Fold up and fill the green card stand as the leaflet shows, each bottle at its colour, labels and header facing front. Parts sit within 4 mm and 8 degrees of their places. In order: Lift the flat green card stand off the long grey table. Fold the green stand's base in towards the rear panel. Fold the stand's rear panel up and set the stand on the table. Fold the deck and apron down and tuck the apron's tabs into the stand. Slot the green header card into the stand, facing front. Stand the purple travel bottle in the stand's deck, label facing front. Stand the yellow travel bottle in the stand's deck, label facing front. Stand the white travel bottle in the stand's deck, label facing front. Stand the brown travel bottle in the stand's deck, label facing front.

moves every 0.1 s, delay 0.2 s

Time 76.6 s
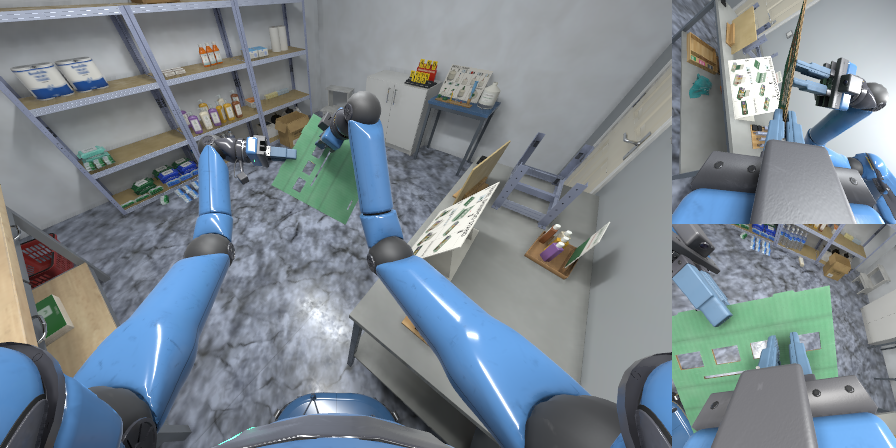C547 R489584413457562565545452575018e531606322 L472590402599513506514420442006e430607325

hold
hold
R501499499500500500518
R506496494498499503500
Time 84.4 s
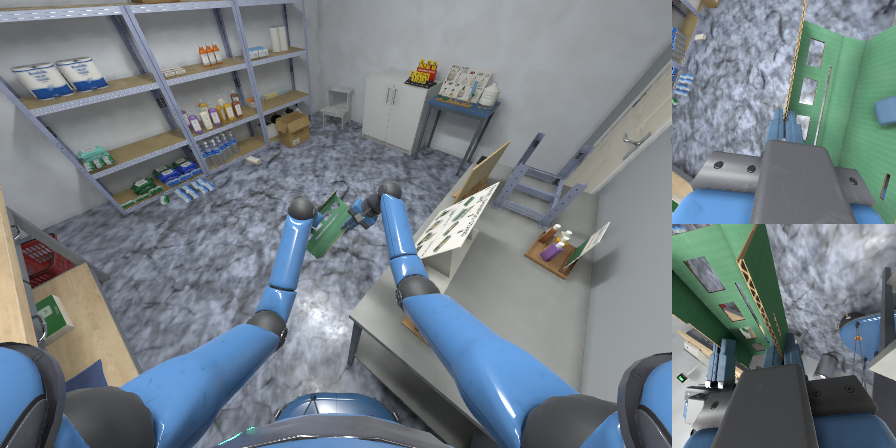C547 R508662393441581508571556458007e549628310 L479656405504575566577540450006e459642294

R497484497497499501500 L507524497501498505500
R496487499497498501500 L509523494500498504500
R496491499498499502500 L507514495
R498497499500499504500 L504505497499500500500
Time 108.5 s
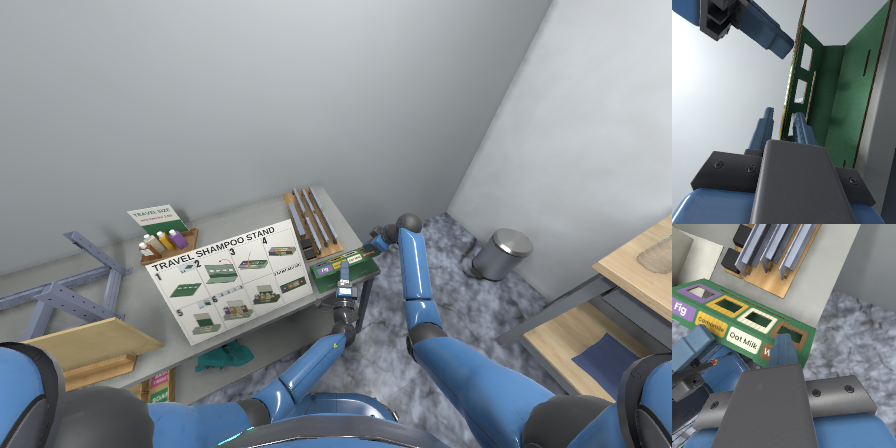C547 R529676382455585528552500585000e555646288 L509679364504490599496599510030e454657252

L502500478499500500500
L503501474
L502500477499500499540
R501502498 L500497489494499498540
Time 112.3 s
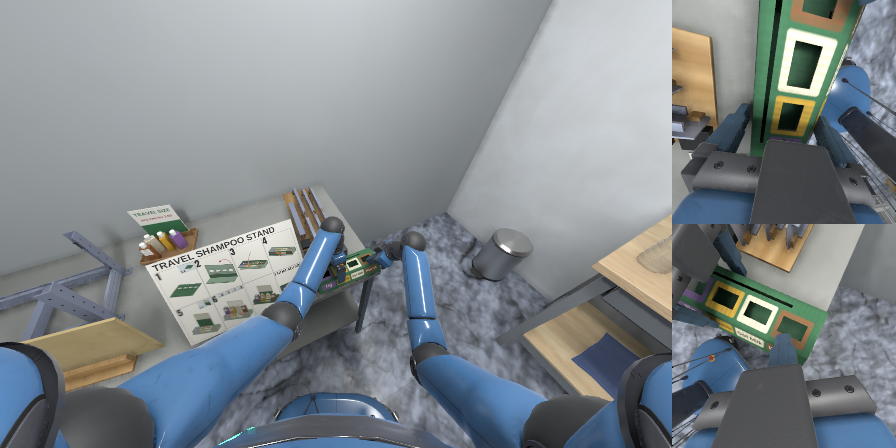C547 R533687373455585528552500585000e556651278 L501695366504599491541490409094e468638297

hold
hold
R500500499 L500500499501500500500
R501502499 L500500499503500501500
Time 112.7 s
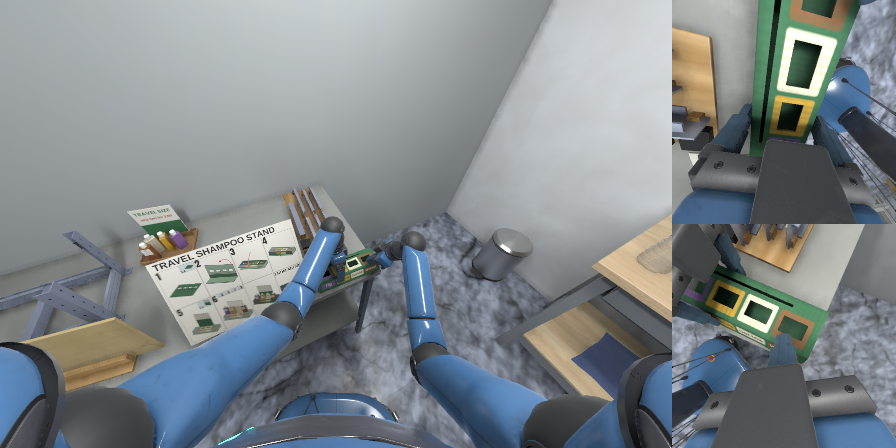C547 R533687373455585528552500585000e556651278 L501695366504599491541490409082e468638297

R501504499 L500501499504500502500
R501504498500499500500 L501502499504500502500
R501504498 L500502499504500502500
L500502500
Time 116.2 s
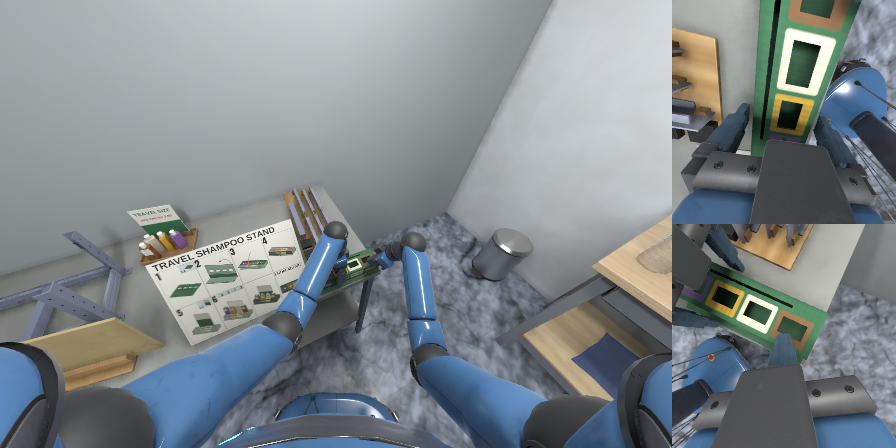C547 R533687372455585528552500585000e556651277 L501694366500600500540500408094e468641293

R500479500 L500474500
R500478500 L500475499
R500486500 L500485499
hold
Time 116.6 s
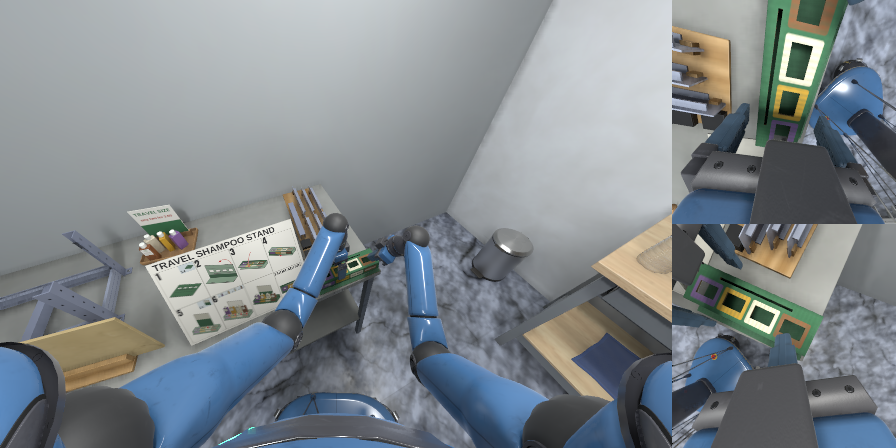C547 R534679372455585528552500585000e557650279 L501684366500600501540501408094e469640293

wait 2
L500500500
hold
R500499499500501501500 L499498499501500499460
R503497498501505502500 L494491494506500497460
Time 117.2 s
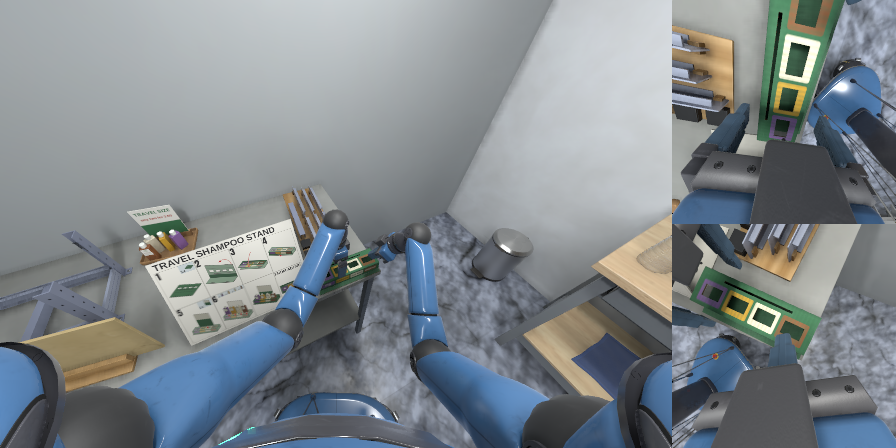C547 R534677372455585528552500585000e557650279 L501682365500600500540500408094e469640294

R508493496503511503500 L487484488511500495460
R516487491504518505500 L481478482517499493460
R525481486506523506500 L477474478522499492462
R533476482507526506500 L470470474522499494500
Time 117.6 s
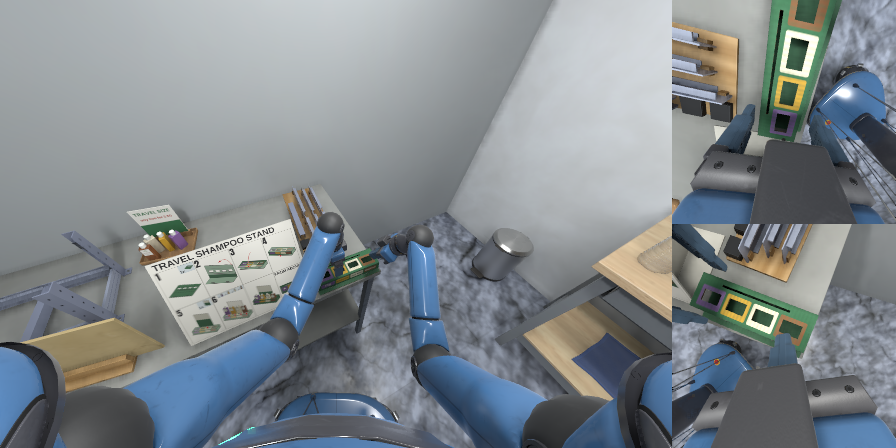C548 R535676371455583533559500581000e557651276 L498678363504600509540507409072e465644287

R539472479508529506500 L463467472519499496500
R543470478510530506500 L456468473514496498500
R545470478511530504500 L449471475510493501500
R545470477510530503500 L443476480507490503500
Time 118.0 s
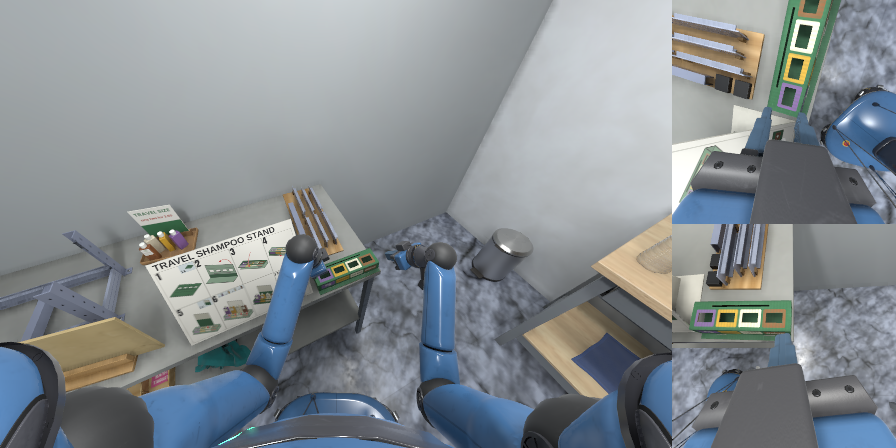C547 R549665364466575557586500552000e558656260 L485665353513591539543531415034e455655266

R543471477510530502500 L439480485505487504500
R537476481510527501500 L436486491503487504500
R531481485509524499500 L436490496501489504500
R521487490506519499500 L446495500500492503500
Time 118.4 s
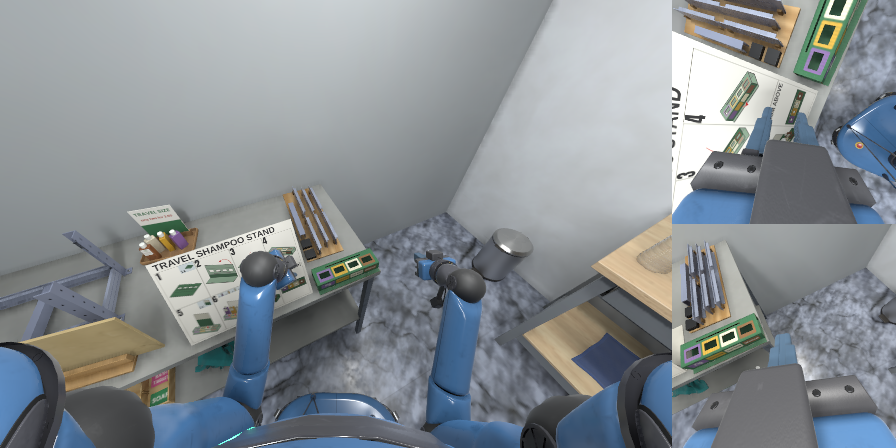C547 R569652354493562578600500508000e555658243 L461654343504586551553542426034e449657255

R512493495504513499500 L459497502500495502500
R506498499503507499500 L477499502
L492500501500499501500
hold
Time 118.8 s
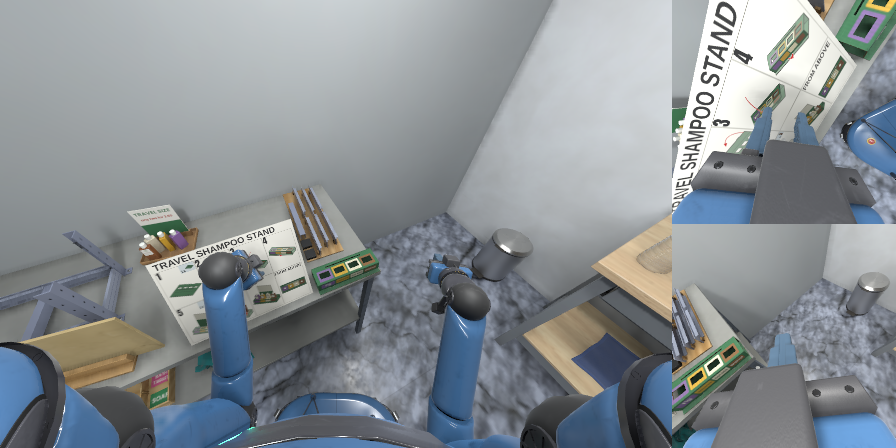C547 R579646349517554582598500479000e553657235 L438651342495585552560544434034e446657255

hold
hold
R500499500 B498502497
B496506491
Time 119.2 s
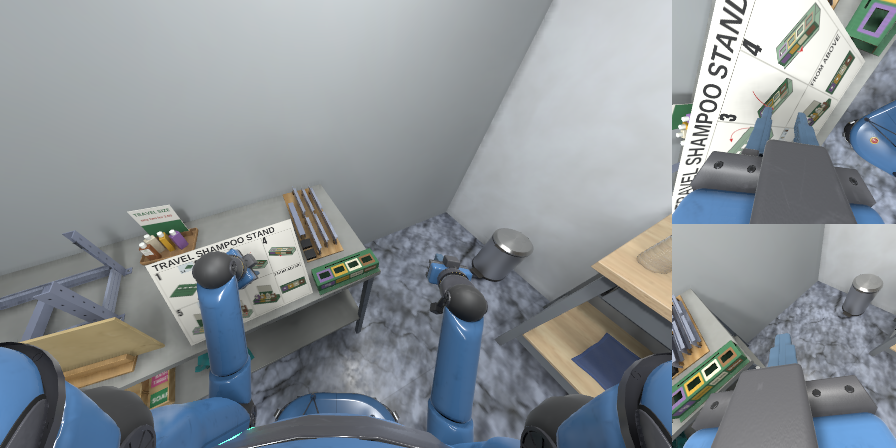C547 R579646349519553583597500477000e553657234 L436651343494585552560545434034e446657255

B492510484
B488513477
B485517470
R499499498 B482521464
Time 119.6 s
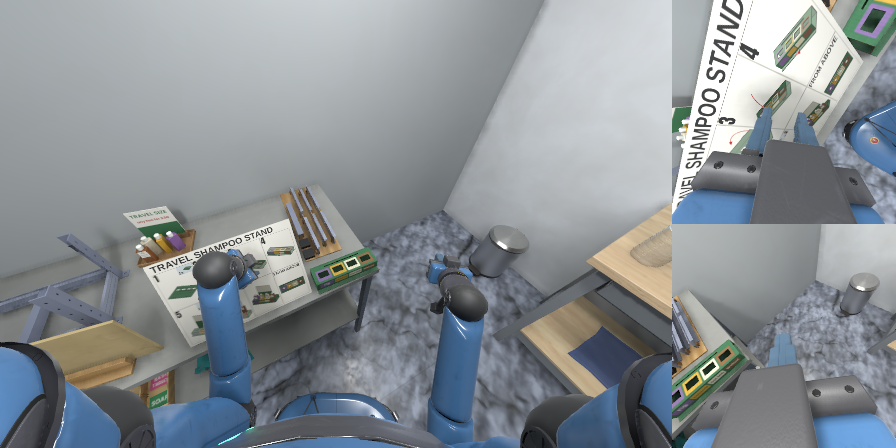C548 R579646348519553583597500477000e552657234 L436651342494585552560545434034e445657254

B480525459
B477528453
B475531448
B473534444
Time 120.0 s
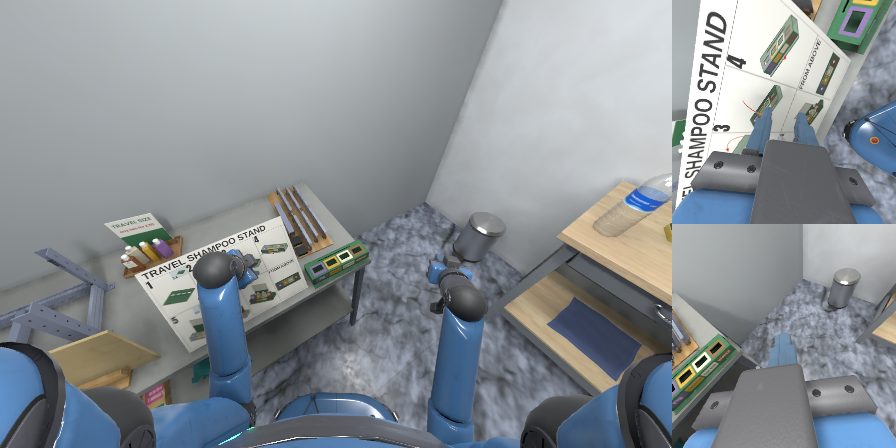C547 R579646349519553583597500477000e552657234 L436651342494585552560545434034e445657255

B471537440
B470539436
B469540433
L499500500 B468541431
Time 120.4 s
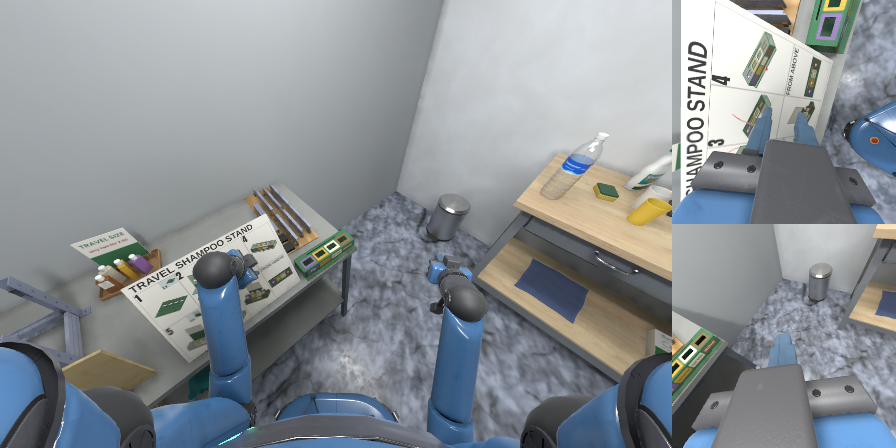C547 R579646349519553583597500478000e552657234 L436651342494585552560545434034e445657255

B467542430
B467543430
B467543429
B467542430
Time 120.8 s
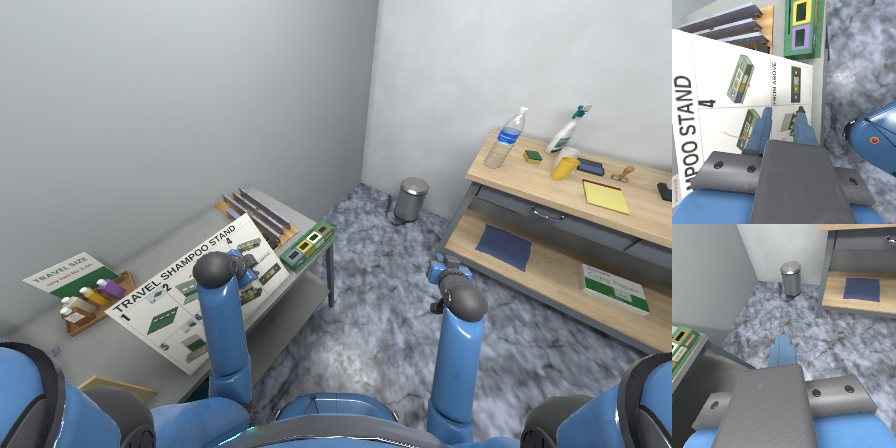C547 R579646349519553583597500478000e553657234 L436651343494585552560545434034e446657255

B467541431
B468541433
B470539436
B471536439
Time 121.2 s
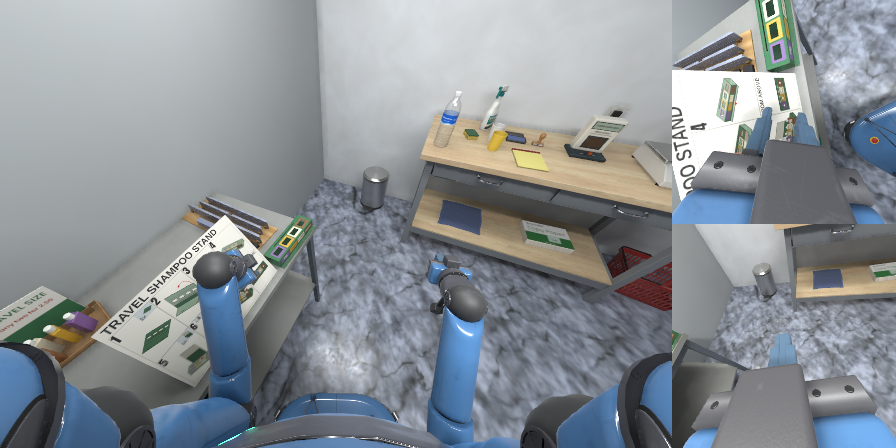C547 R579646349519553583597500478000e553657234 L436651343494585552560545434034e446657255

B473534443
B475531447
B477528452
B479525458
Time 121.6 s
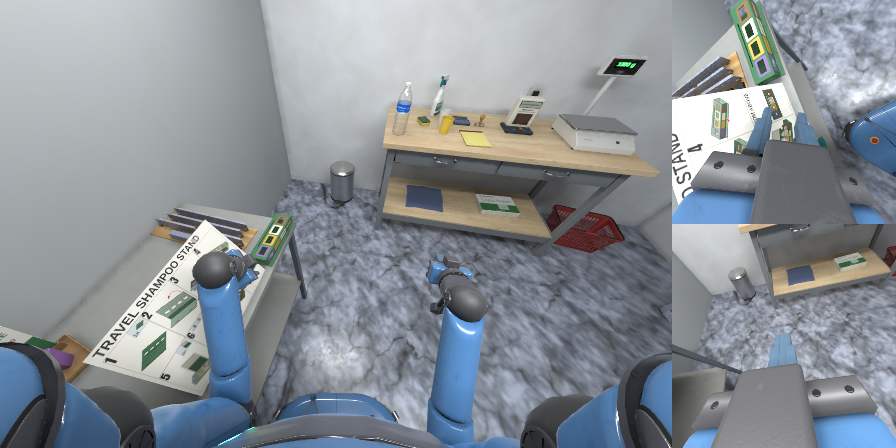C547 R579645349519553583597500478000e553657235 L436651343494585552560545434034e446657256

B482522463
B485518469
B488513476
B491510483
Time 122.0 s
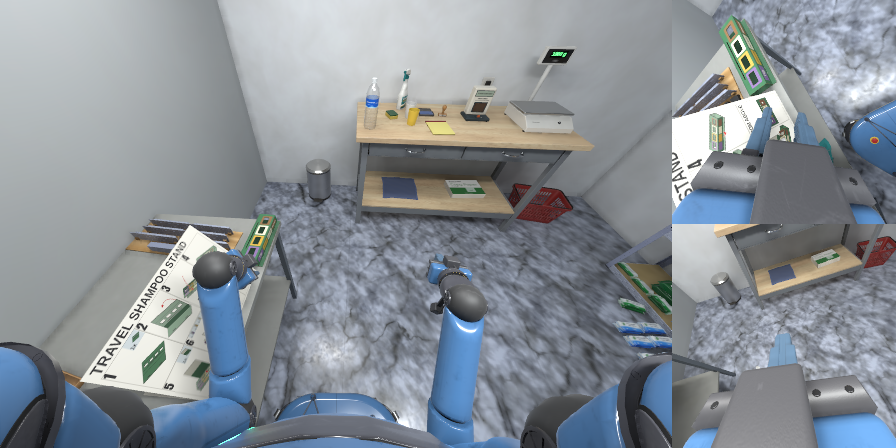C547 R579645349519553583597500478000e553657235 L436651343494585552560545434034e446657256

B495506490
hold
hold
hold
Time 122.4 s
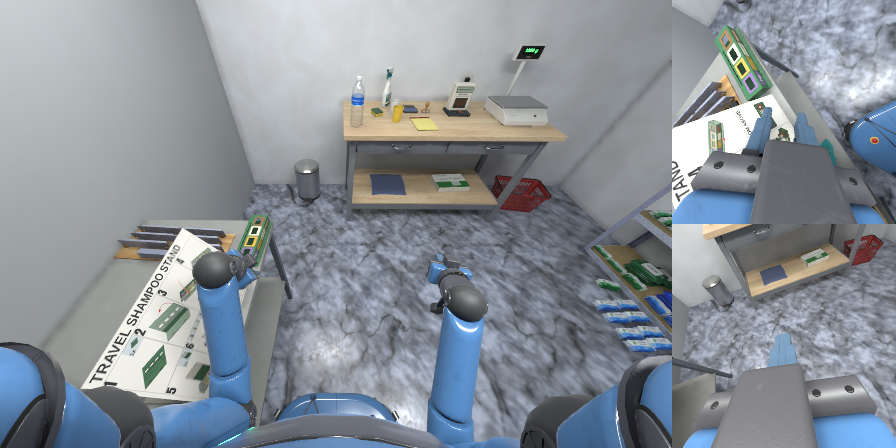C547 R579645349519553583597500478000e553657235 L436651343494585552560545434034e446657256

hold
hold
hold
hold
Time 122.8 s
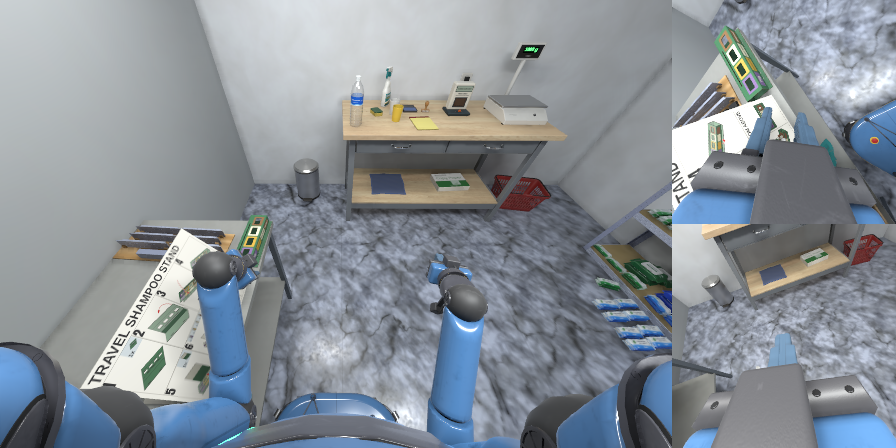C548 R579646349519553583597500477000e553657234 L436651342494585552560545434034e446657255

hold
hold
L486494509501498501500
L469487519502495502500
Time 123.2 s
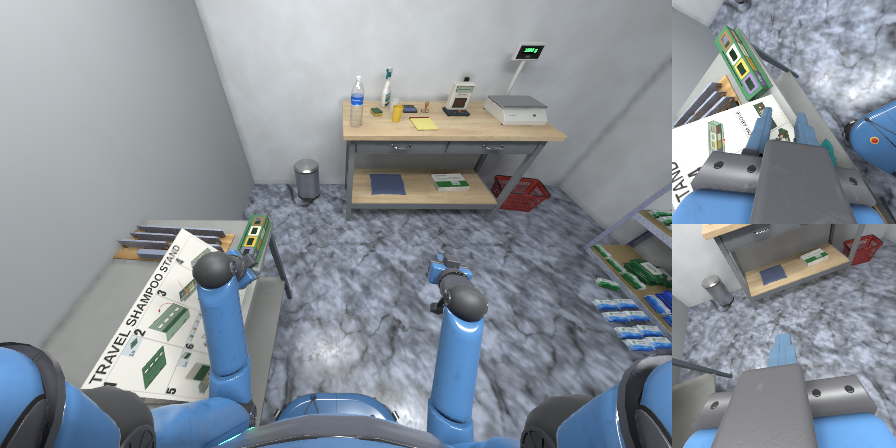C547 R579646349519553583597500477000e553657234 L436651343494585552560545434034e446657255

L457482526503493503500
L451480530503492504500
L449478530503492504500
L448477527502492503500
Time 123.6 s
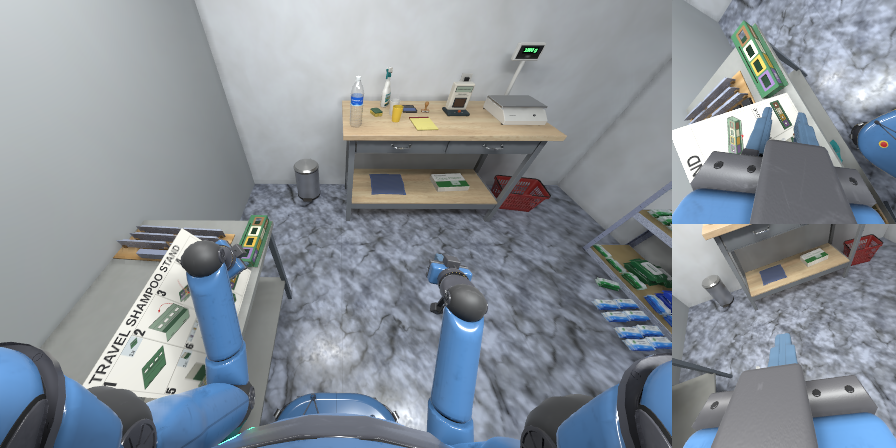C547 R579646349519553583597500478000e553657234 L424646350488583554563548439034e443655265

L446476524501492503500
L445476521500493503500
L444477518499494503500
L443477515498494503500
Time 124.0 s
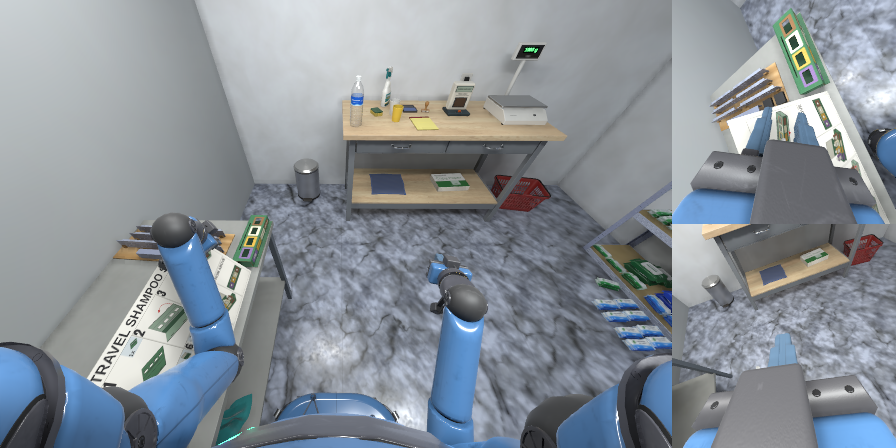C547 R579646349519553583597500478000e553657234 L401636362478581554568553448034e433649281

L442479511497493502500
L440482506496493501500
L440485500494494500500
L440488494493494499500
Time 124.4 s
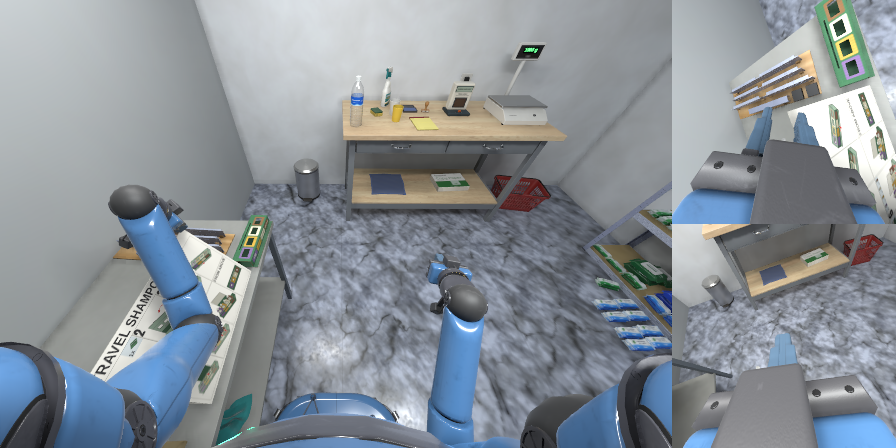C547 R579646349519553583597500478000e553657234 L376627369471582549571553453034e419638294

L439491488492494498500
L440495482491494497500
L443499475491495496500
L446503469491495495500
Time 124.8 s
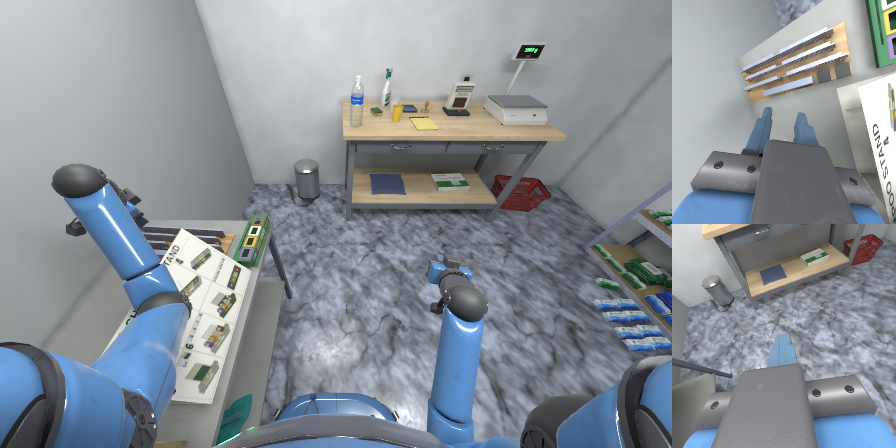C547 R579646349519553583597500478000e553657234 L350621367469587538576547454034e404625299

L450506464492494495500
L453508459493494495500
L457510455493495494500
L461510453494495494500
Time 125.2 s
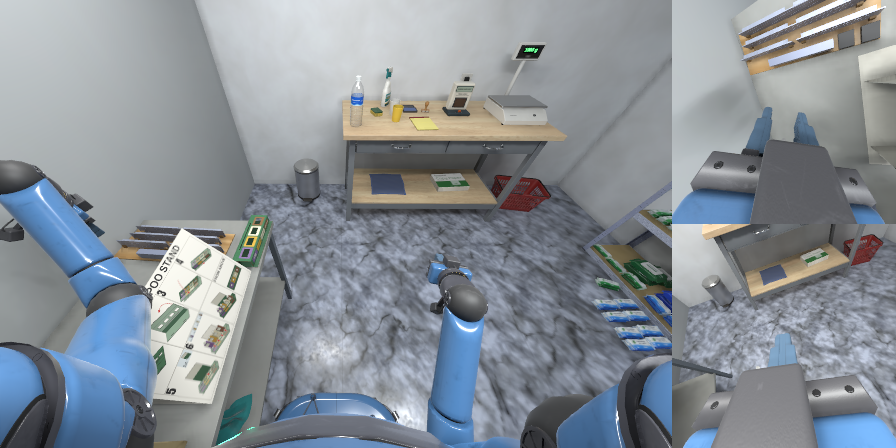C547 R579646349519553583597500478000e553657234 L326622354473594523582535455034e389614297

L465511451495495494500
L468513449495495494500
L471513448496496494500
L473513446496496494500
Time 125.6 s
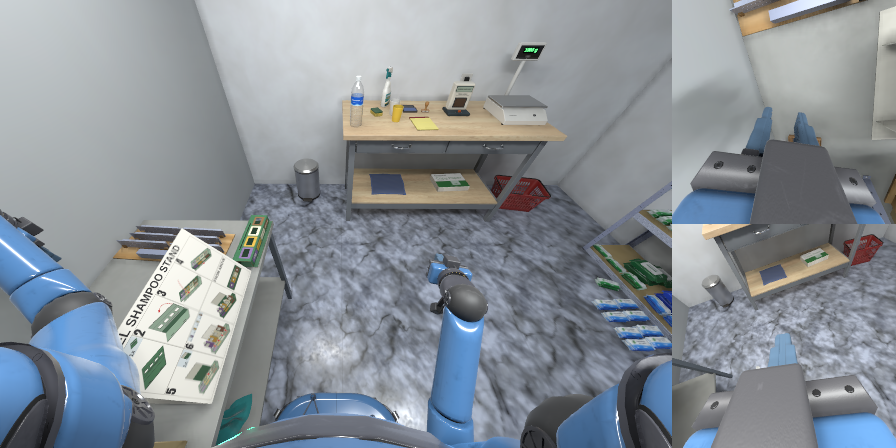C547 R579646349519553583597500478000e553657234 L308627333481597512589522459034e378607288

L476513444496495494500
L479513443497495495500
L482512442498495496500
L484513442498495496500
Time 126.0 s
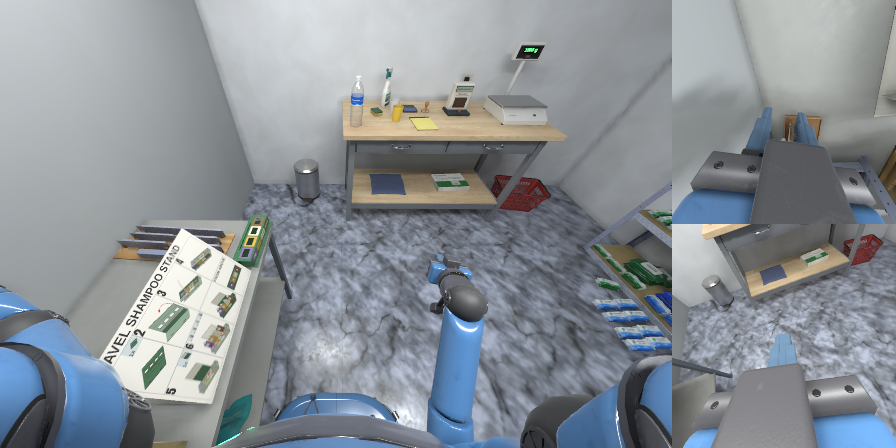C547 R579646349519553583597500478000e553657234 L296633310490599505593511464034e370603277

L486513442498495496500
L488512441498496496500
L490512440499496497500
L492512440499495498500
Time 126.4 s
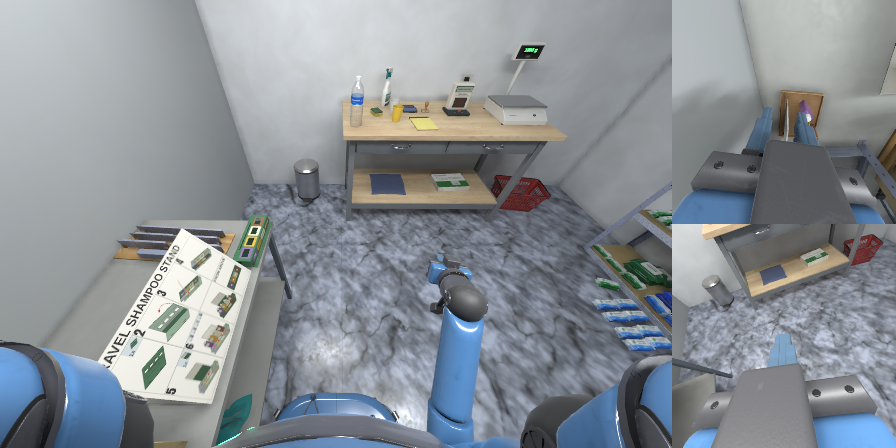C547 R579646349519553583597500478000e553657234 L288639284497600502596504471034e365601264

L495513441499495499500
L496512444499496500500
L498510453499497500500
L499506465500498501500
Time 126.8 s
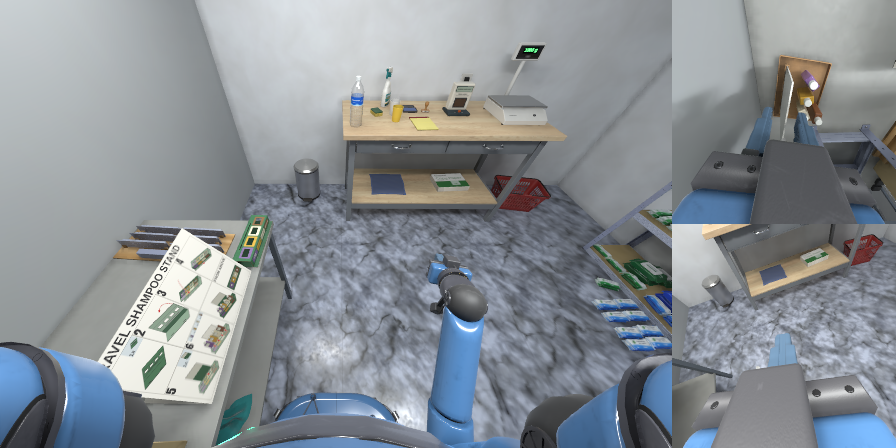C547 R579646349519553583597500478000e553657234 L284645257501600500598500478034e363600251

L500503482
L500501495
hold
hold
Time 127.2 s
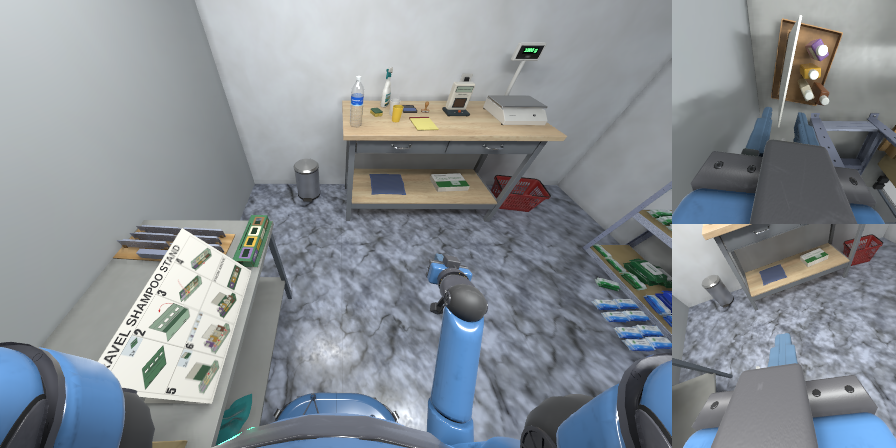C547 R579645349519553583597500477000e553657234 L284648242500600501598500481034e363601243

hold
hold
L498513500500500501500
L497526500500500503500
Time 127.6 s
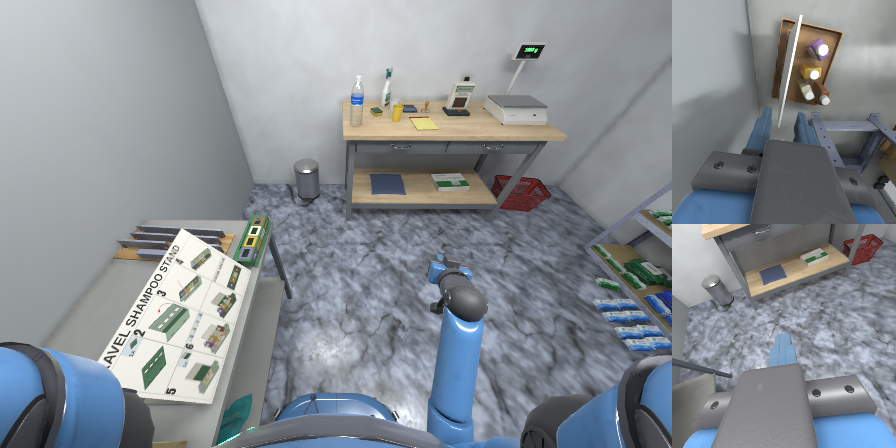C547 R579646349519553583597500477000e553657234 L284648241500600500598500481034e363601243

L498530500
L499526500500500501466
L500515499
hold
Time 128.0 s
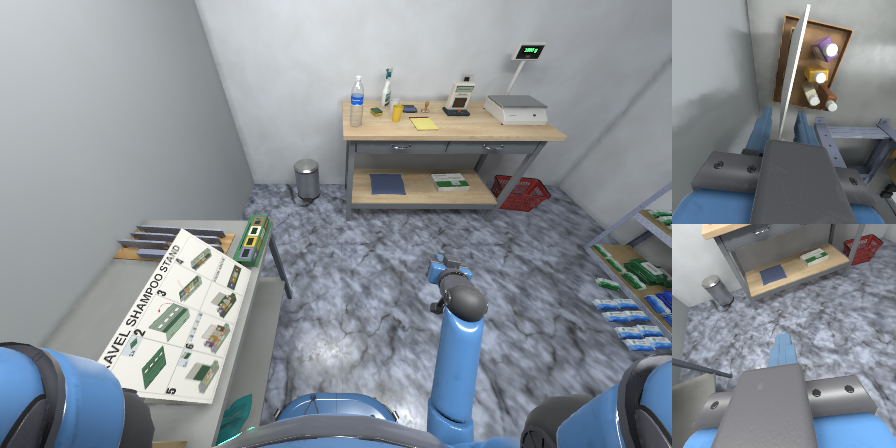C547 R579646349519553583597500477000e553657234 L283657242497600500598503481034e364604243

hold
hold
L500500501
hold
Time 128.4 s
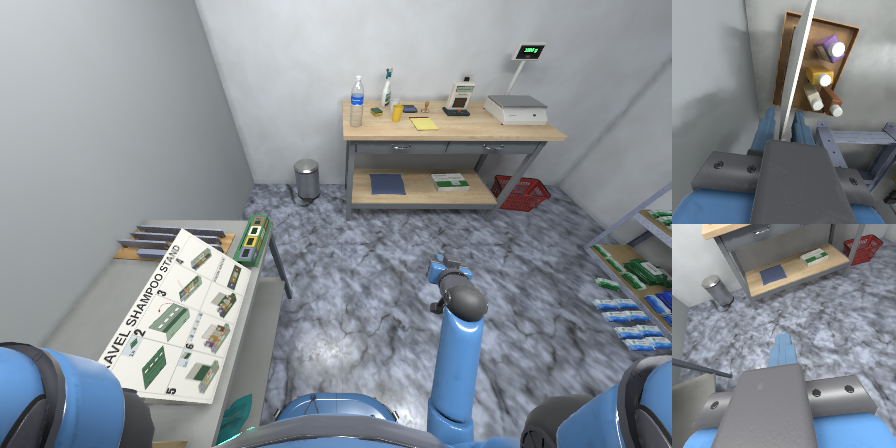C547 R579646349519553583597500477000e553657234 L283661241497600500598503481019e364605243

hold
L500498500
L500485501
L499473503
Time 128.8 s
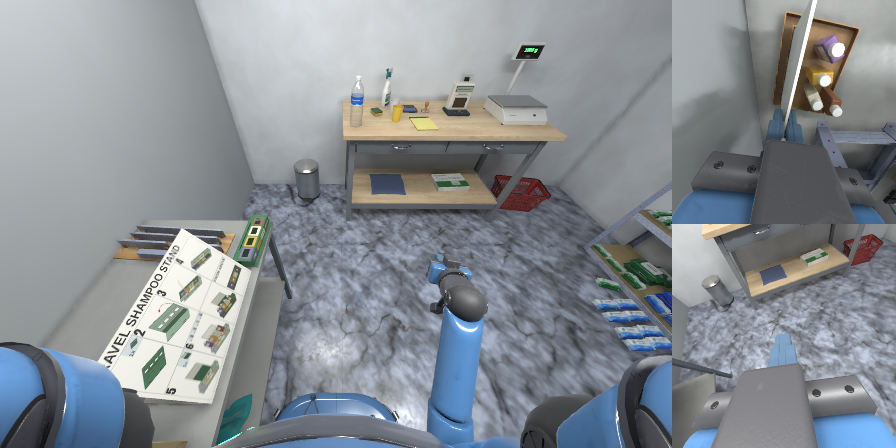C547 R579646349519553583597500477000e553657234 L283661241497600500598503481007e364604243

L496475513
L493484526501500500500
L494490544
L500492557501499501500
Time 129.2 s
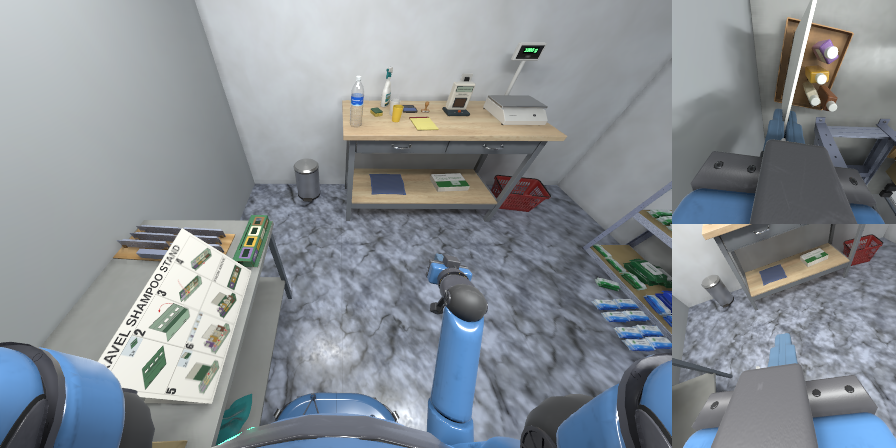C547 R579646349519553583597500477000e553657234 L282653244497600500598503481007e363602244

L509493562
L516492561500499501500
L522492560500499501500
L525491559501499501500
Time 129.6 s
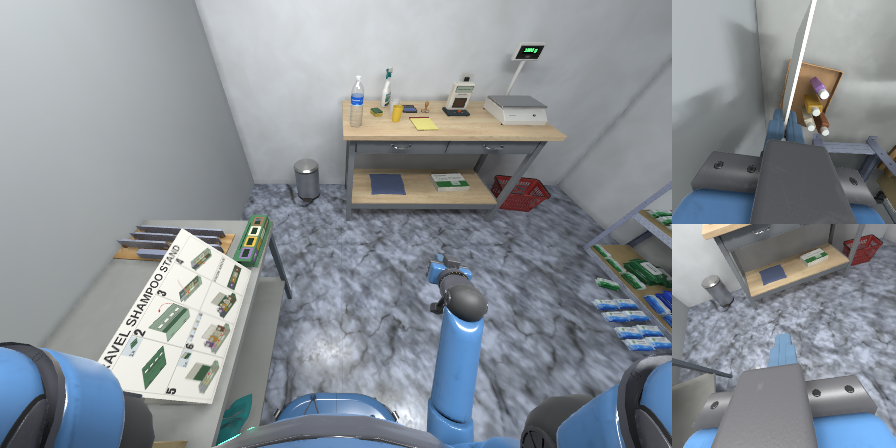C547 R579646349519553583597500477000e553657234 L282649267496600501598504482007e363600256

L527491558501499501500
L528492558501498501500
L529493558
L529493557502499501500
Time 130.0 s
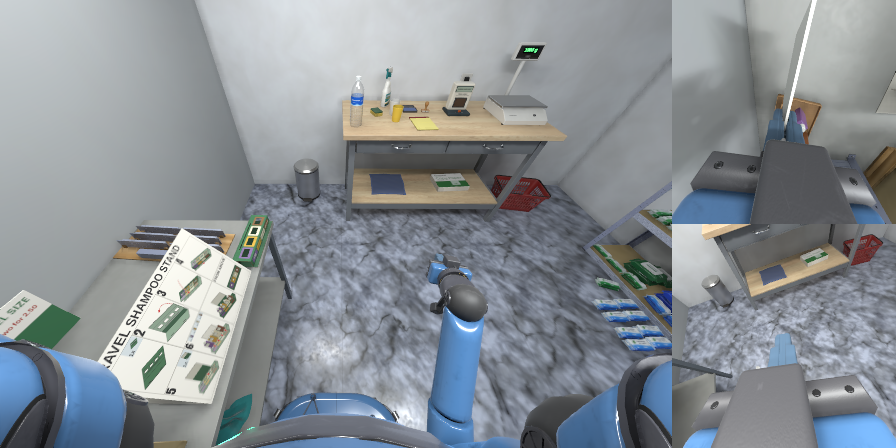C547 R579646349519553583597500477000e553657234 L292645293494600501598506484007e370608269

L530493557503499501500
L530494557503499501500
L531494556502499501500
L533495555502499501500
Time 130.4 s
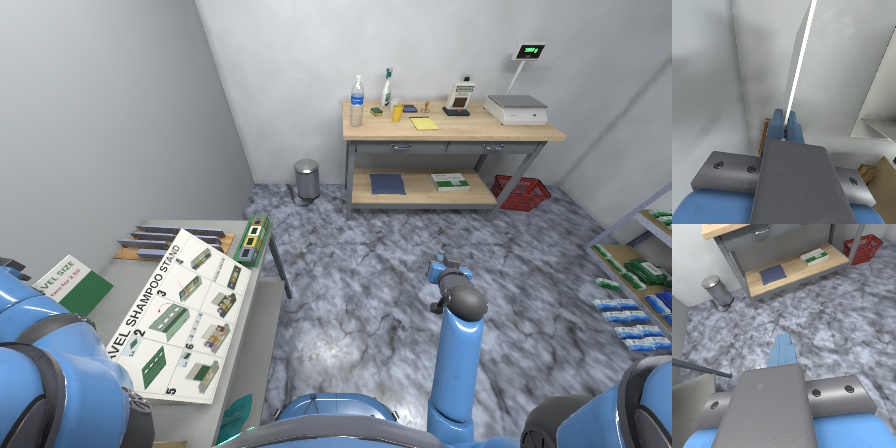C547 R579646349519553583597500477000e553657234 L306642319492600503599508486007e377611282

L536495554502499500500
L538495552501499499500
L541495550501498498500
L543496549501498498500
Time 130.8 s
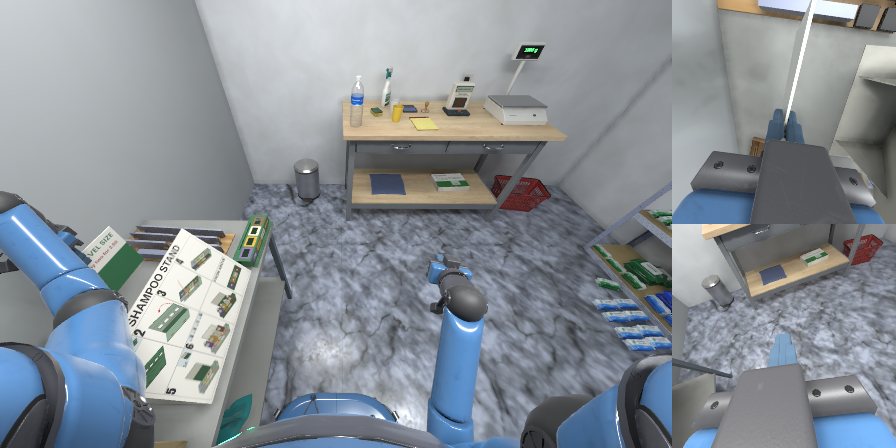C547 R579646349519553583597500477000e553657234 L320640343491599506599510488007e384611294

L544497547500499497500
L546496546499499497500
L548496544498499497500
L549497541498499497500
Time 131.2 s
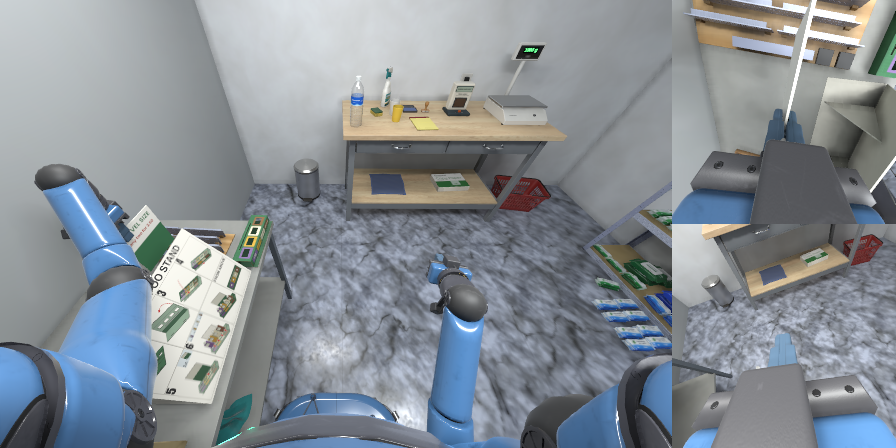C547 R579646349519553583597500477000e553657234 L339639365494600506599507490007e393607306

L551499539498499497500
L554500536498499497500
L556504532498498497500
L557510527498498497500
